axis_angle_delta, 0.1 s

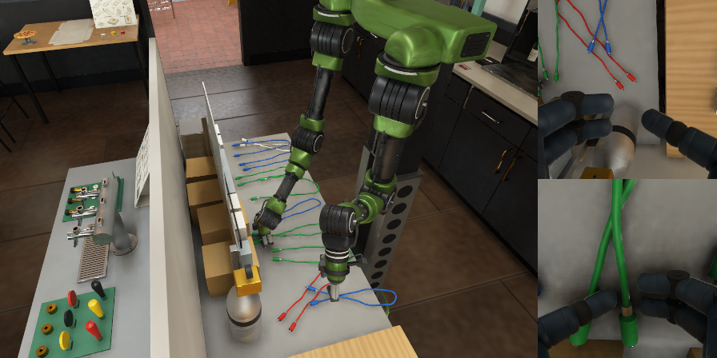R 394 -43 -1, 0 -1 -100, -16 99 -1, 17, tips 0 -17 128, 12 17 130, -12 17 130. L 308 424 351, 0 -18 -98, 20 96 -18, 23, tips 0 20 129, 12 -19 131, -12 -19 130. Base. Camera 590 912 1229, -17 -73 -66, -97 25 -2

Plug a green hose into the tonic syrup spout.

right position: 0.0 0.1 -0.3; rotation: 0.90 0.41 0.18 0.3; gripper: 0.9; thumb: 0.0 0.3 0.1; index: 0.0 -0.5 0.0; middle: 0.0 -0.5 0.0
left position: 0.0 0.0 0.0; gripper: 2.3; thumb: 0.0 0.0 0.0; index: 0.0 0.0 0.0; middle: 0.0 0.0 0.0
base: 0.0 0.0 0.0
